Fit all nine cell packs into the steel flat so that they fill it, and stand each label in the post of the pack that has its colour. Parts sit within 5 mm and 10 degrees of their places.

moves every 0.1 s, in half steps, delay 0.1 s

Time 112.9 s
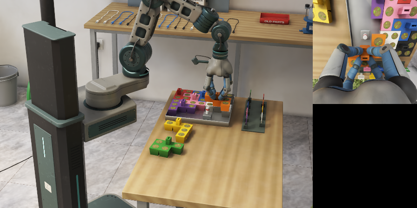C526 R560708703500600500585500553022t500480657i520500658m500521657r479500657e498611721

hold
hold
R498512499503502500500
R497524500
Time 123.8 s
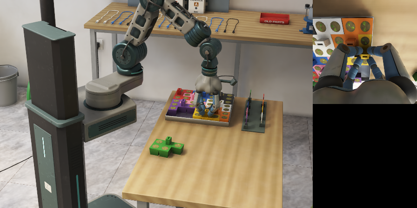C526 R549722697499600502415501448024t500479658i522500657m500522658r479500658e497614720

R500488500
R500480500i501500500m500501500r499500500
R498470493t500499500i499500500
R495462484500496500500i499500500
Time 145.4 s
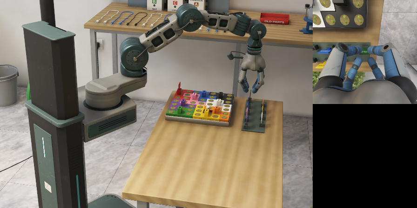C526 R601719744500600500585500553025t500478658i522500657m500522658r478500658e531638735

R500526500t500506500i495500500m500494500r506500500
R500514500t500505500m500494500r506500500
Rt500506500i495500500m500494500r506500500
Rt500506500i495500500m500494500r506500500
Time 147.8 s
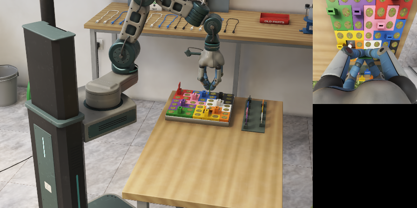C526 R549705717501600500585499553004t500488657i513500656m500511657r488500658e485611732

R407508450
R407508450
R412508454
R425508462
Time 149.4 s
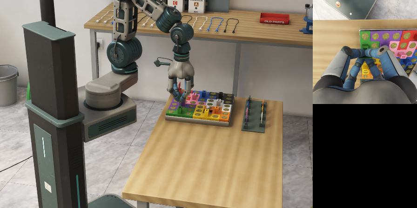C526 R523711702500600500586500552004t500488657i513500656m500511657r488500658e470608734

R500510500m499482489r519499488
R500510500m499482489r519499488
R500512500i485499492m498482490r519499489
R500512500i485499492m498483490r519499489
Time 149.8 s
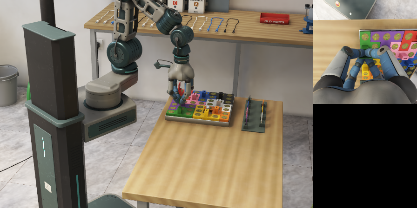C526 R523713702500600500586500552004t500488657i513500656m500511657r489500657e471608733

R500512500i485499492m498482490r519499489
R500512500i485499491m498482489
R500512500i485499491m498482489
R500510500i485499491m498482489
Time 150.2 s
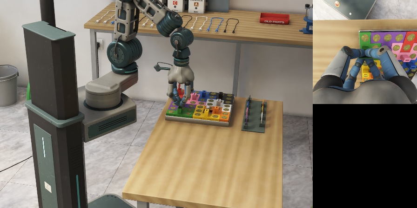C526 R523716702500600500586500552004t500488657i513500656m500511657r489500657e473608732

R500510500i485499492m498482490r519499489
Ri485499492m498482490r519499489
Ri485499492m498482490r519499489
Ri485499491m498482489r519499488
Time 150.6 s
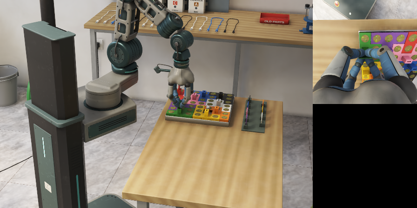C526 R523717702500600500586500552004t500488657i513500657m500511657r489500657e473608732

Ri485499491m498482489r519499488
Rt499511494i485499491m498482489r519499488
Ri485499492m498482490r519499489
Rt500506497i492499495m499490494r511499494
Rt500501500i499500500m500499500r501500500
R500498500t500498500i502500500m500502500r498500500
R500496500t500496500i504500500m500504500r496500500
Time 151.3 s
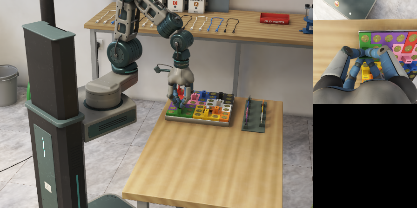C526 R523717702500600500586500552006t500487658i514500657m500512658r487500658e473608732

R500490500t500491499i509500499m500510499r490500499
R500480500t500488499i513500500m500513499r487500499
R503468500t500491500i508500501m500509500r491500500
R510456497t500496500i503500501r496500500
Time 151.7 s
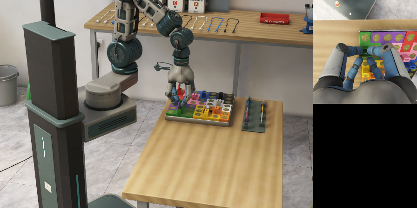C526 R523713703500600500586500552029t500475657i525500657m500524657r476500657e471608733

R523458493t500500501
R548474484
R573492478
R593502471
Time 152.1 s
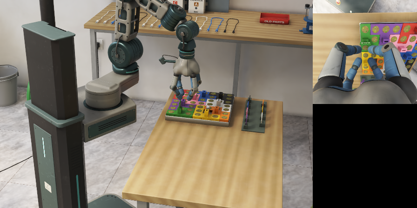C526 R532707700500600500586500552030t500475658i525500657m500525657r475500657e476608730

R605508470
R609516468
R610522466e594534457
R610524466500498497500
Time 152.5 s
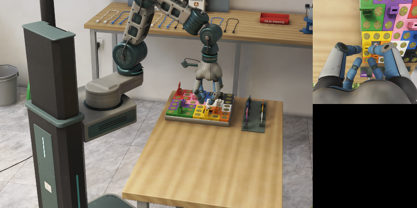C526 R552709694499600500586501551030t500475658i525500657m500525657r475500657e491611723

R607524470
R609524468
R603524469
R591522472
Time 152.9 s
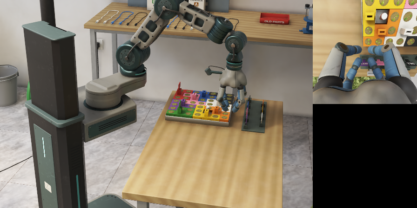C526 R574714688499600500585501552030t500475658i525500657m500525657r475500657e511620714

R568518477
R541510486
R519504495
hold
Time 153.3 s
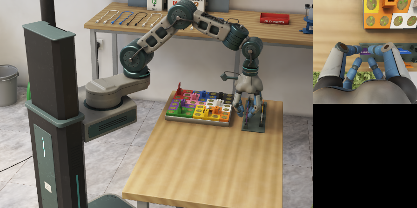C526 R587717684499600500585501552030t500475658i525500657m500525657r475500657e523627708

hold
R500500500500498500500
hold
R500500500500500500500
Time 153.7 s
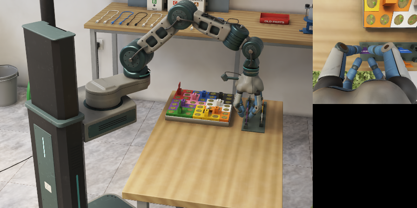C526 R587717684500600500585500553030t500475658i525500657m500525657r475500657e524628708

Rt500505500i495500500m500496500r504500500
R500514500r505500500
R500530500t500506500i495500500m500495500
R500534500t500506500i495500500m500495500r505500500
R499526502t500506500i495500500m500495500r505500500
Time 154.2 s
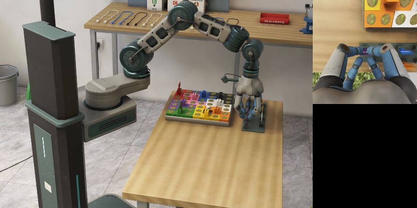C526 R587721684500600500585500553020t500481658i520500657m500520657r479500657e525629707

R499514502t500506500i495500500m500495500r505500500
R500506500t500506500i495500500m500495500r505500500
Rt500506500i495500500m500495500r505500500
Rt500501499i495500500m500495500r499500500
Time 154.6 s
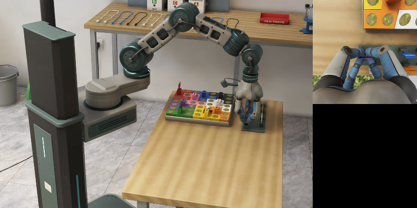C526 R587724684500600500585500553008t500488658i514500658m500515658r485500658e525630707

Rt500503498i498500499m500498499r502500499
R500500500t500507496i492500495m500492495r509500495
R500492500t500512494i486500492m500486492r516500492
R500478500t500514492i482500489m500482489r519500489
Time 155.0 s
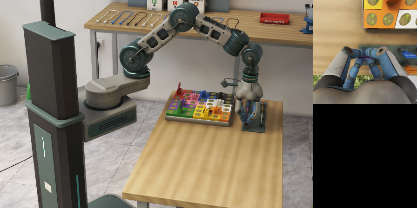C526 R587724684500600500585500553006t500489658i513500658m500514658r485500658e525630707

R499456502m500483490r518500490
R495436504t500513493
R483428512
R468432525
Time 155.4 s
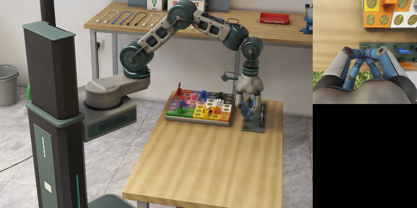C526 R587715684500600500585500553003t500490657i511500657m500512657r487500657e523627708

R444452543
R425474553
R415490560
R412498561
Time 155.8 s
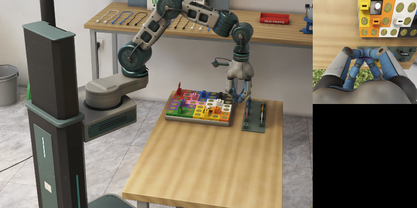C526 R574705693501600500585500553003t500490657i511500657m500512657r487500657e507617718

R409502558
R407504557
R407506557
R407508554
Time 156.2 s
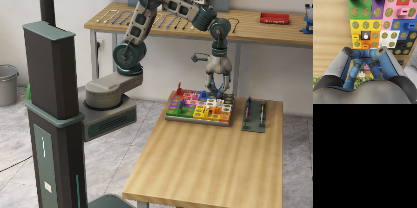C526 R557705704501600500585499553003t500490657i511500657m500512657r487500657e493612725

R407510551
R408510550
R416510543
R429510536
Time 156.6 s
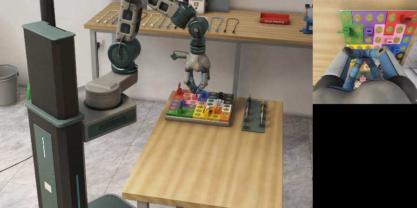C526 R537707715501600500585499553003t500490657i511500657m500512657r487500657e475609733

R454506523
R476504512
R492502504
hold
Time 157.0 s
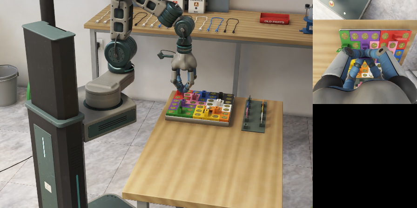C526 R526709721501600500585500553003t500490657i511500657m500512657r487500657e466608737

hold
R501500498
R504504495500502503500
R505506494
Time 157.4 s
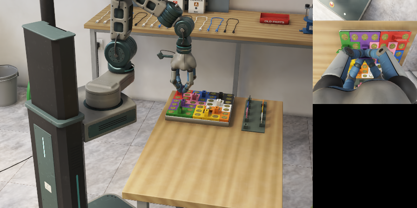C526 R526709720499600500585501552003t500490657i511500657m500512657r487500657e466608737

R505510496500502503500
R503510500
R500512500
R500512500
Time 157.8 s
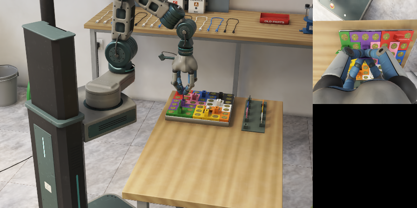C526 R527711720498600500586502551003t500490657i511500657m500512657r487500657e469608736

R500512500i483499490r517499490
R500512500i483499490r517499490
R500512500i483499491m499484491r517499491
R500510500i483499491m499484491r517499491
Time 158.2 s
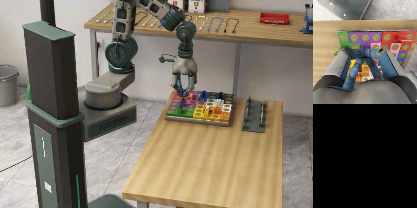C526 R527713720498600500586502551003t500490657i511500657m500512657r487500657e470608736

R500510500i483499490r517499490
R500512500i483499490m499484491r517499491
R500512500i483498490m499484491r517498491
R500510500i483498490m499484491r517498491
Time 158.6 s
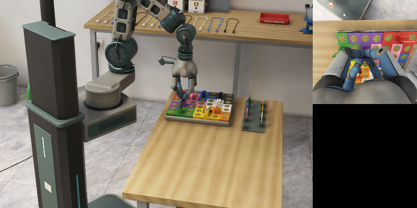C526 R527716720498600500586502551004t500490657i511500657m500512657r487500657e472608735

Ri483498490m499484491r517498491
Ri483498490m499484491r517498490
Ri483498490m499484491r517498490
Ri483498490m499484491r517498490
Rt500511494i485498491m499485492r516498491
Rt500505498i493499497m500493497r507499497
Rt500499500i501500500m500501500r499500500
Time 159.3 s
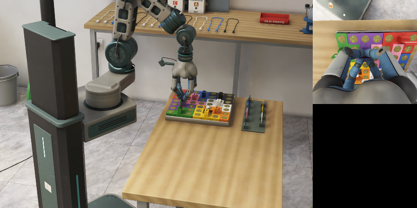C526 R527717720498600500586501551004t500490657i511500657m500513657r487500657e472608735

R500496500t500497500i503500500m500502500r497500500
R500494500t500496499i504500499m500504499r496500499
R500488500t500487499i512500499m500512499r488500499
R500478500t500486500i513500500m500514500r487500500
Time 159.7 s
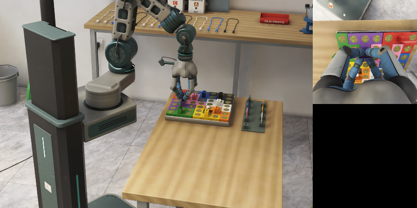C526 R527716720498600500586502551012t500485657i515500657m500516657r483500657e472608735

R504464498t500492501i508500501m500507501r494500501
R511452496
R531462489t500501500
R556482480i499500500m500499500
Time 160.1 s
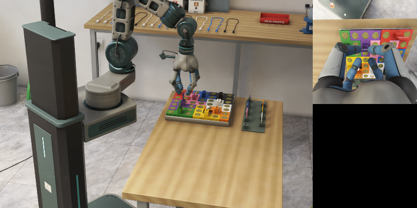C526 R530707719499600500586501552031t500475658i525500658m500525657r475500658e469608736

R581498471
R597504467501500498500e587518474
R605510466
R605518466500498497500
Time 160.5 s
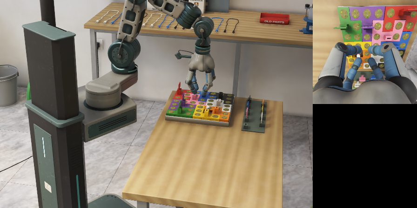C526 R546707714498600500586501551030t500475658i525500658m500525657r475500658e482610732

R608522462
R608524462
R607524464
R608526462
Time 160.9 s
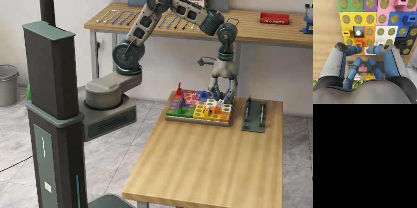C526 R571712705498600500585501552030t500475658i525500658m500525657r475500658e508619722

R600524466
R586520471501498496500
R559514480
R533508487
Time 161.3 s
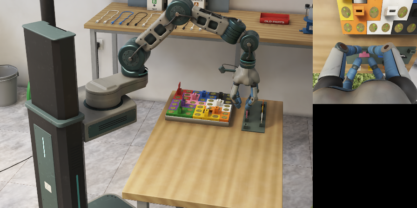C526 R589717699499600500585501553030t500475658i524500658m500525657r475500658e523627716

R514504495
hold
hold
R500498500
hold
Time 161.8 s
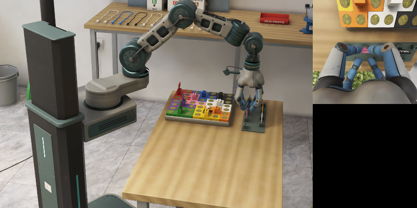C526 R591717699500600500585500553030t500475658i524500658m500525657r475500658e525628715

R500504500t500505500i495500500m500495500r506500500
R500520500
R500532500498502499500t500505500i495500500m500495500r506500500
R500532500t500505500i495500500m500495500r506500500
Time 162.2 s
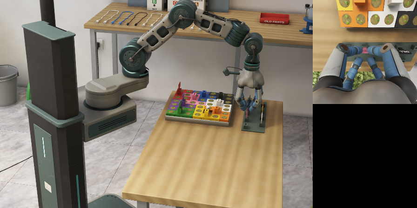C526 R591720699500600500585500553022t500480658i521500658m500521657r480500658e525629715

R500522500t500505500i495500500m500495500r506500500
R500512500t500505500i495500500m500495500r506500500
Rt500505500i495500500m500495500r506500500
Rt500506500i495500500m500495500r506500500
